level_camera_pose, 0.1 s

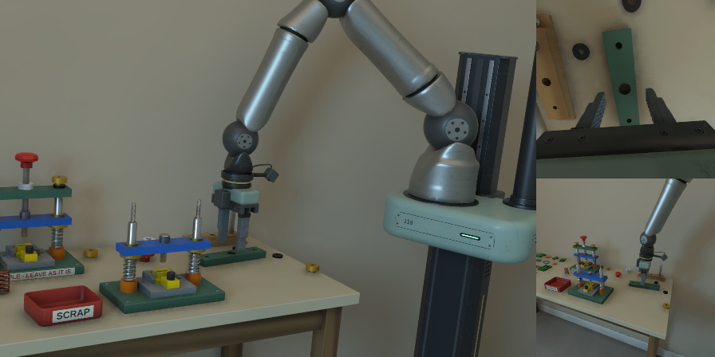R -37 459 1616, 0 100 -1, 61 0 -79, 58. Base. Camera 1304, 2 19 98, 100 -9 0
R491615654500600499561500421058 B500500500

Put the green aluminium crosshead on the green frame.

R491616655500600500564500423058
